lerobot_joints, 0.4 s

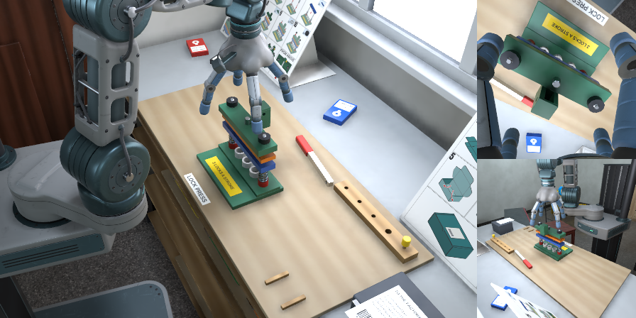R joints 43 -73 6 102 2 72 -57, 484 56 212, 1 -1 -100, 8 100 -1, 160, tips 0 -90 158, 91 0 158, 0 91 158, -91 0 158. Torso joints 539. Base. Camera 217 -793 826, 21 72 -66, 96 -29 -2
{"j1.pos": 43.0, "j2.pos": -73.0, "j3.pos": 5.8, "j4.pos": 102.1, "j5.pos": 1.9, "j6.pos": 72.0, "j7.pos": -57.2, "grip.pos": 100, "thumb_x.pos": 0.0, "thumb_y.pos": -90.2, "thumb_z.pos": 158.1, "index_x.pos": 91.0, "index_y.pos": 0.0, "index_z.pos": 158.1, "middle_x.pos": 0.0, "middle_y.pos": 90.7, "middle_z.pos": 157.9, "ring_x.pos": -90.9, "ring_y.pos": 0.0, "ring_z.pos": 158.1, "t1.pos": 538.6, "forward.pos": 0.0, "left.pos": 0.0, "turn_left.pos": 0.0}

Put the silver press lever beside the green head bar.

{"j1.pos": 41.8, "j2.pos": -70.3, "j3.pos": 6.9, "j4.pos": 98.4, "j5.pos": 2.3, "j6.pos": 74.6, "j7.pos": -56.1, "grip.pos": 77, "thumb_x.pos": 0.0, "thumb_y.pos": -69.6, "thumb_z.pos": 157.3, "index_x.pos": 70.7, "index_y.pos": 0.0, "index_z.pos": 157.7, "middle_x.pos": 0.0, "middle_y.pos": 69.7, "middle_z.pos": 157.6, "ring_x.pos": -70.7, "ring_y.pos": 0.0, "ring_z.pos": 157.8, "t1.pos": 538.6, "forward.pos": 0.0, "left.pos": 0.0, "turn_left.pos": 0.0}
